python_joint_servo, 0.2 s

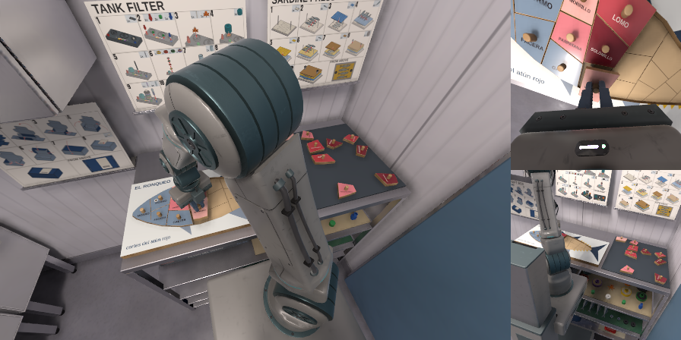R joints -51 16 -20 126 8 40 -5, 384 207 69, 0 -1 -100, 49 -87 1, 12. Torso joints 532. Base. Head -17 49. Camera -1 128 641, 63 -19 -75, -29 -96 0
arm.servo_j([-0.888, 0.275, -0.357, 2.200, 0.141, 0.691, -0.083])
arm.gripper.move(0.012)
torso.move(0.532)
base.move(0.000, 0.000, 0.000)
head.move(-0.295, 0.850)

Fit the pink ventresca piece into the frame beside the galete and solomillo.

arm.servo_j([-0.888, 0.280, -0.354, 2.201, 0.143, 0.685, -0.084])
arm.gripper.move(0.000)
